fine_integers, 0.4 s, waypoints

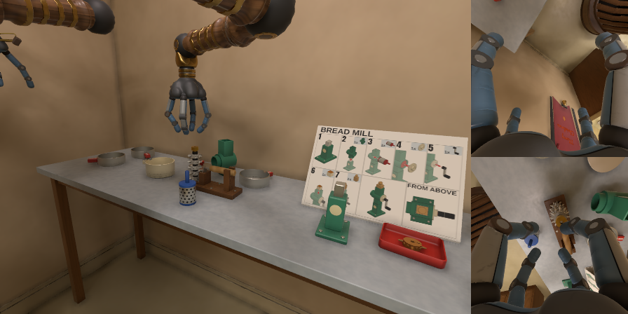R 680 81 242, 1 0 -100, 53 -85 1, 59, tips 0 -40 179, 39 0 179, 0 39 179, -39 0 179. L 279 678 388, 0 0 -100, 0 -100 0, 195, tips 0 110 179, 110 0 179, 0 -110 179, -110 0 179. Camera 77 -555 365, 79 55 -26, 58 -82 3
68048,8093,24169,30168,8617,114,5933,0,-3984,17902,3910,24,17862,-20,3909,17878,-3888,-20,17902,27885,67771,38812,31407,-4,-46,19540,0,10968,17887,10967,-1,17887,-3,-10981,17880,-10983,0,17879

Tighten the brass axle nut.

62421,7503,26412,30228,8636,16,6028,0,-4020,17908,3930,23,17866,-36,3979,17895,-3960,-18,17920,27880,67778,38869,31424,-6,-21,19540,0,10968,17886,10967,-1,17887,-4,-10981,17880,-10983,0,17879
